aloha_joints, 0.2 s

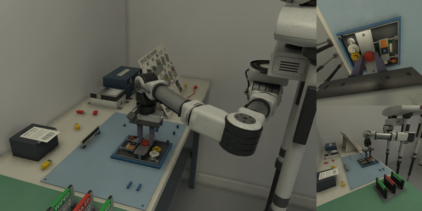R joints -93 92 84 119 85 94 55, 596 228 50, 1 0 -100, 99 13 1, 31. Torso joints 600. Base. Camera 191 977 584, 39 -82 -42, -90 -44 3
[-1.614, 1.607, 1.462, 2.086, 1.489, 1.640, 0.960, 0.28, 0.600, 0.000, 0.000, 0.000]

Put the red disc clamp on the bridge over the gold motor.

[-1.615, 1.605, 1.463, 2.085, 1.490, 1.638, 0.961, 0.41, 0.600, 0.000, 0.000, 0.000]
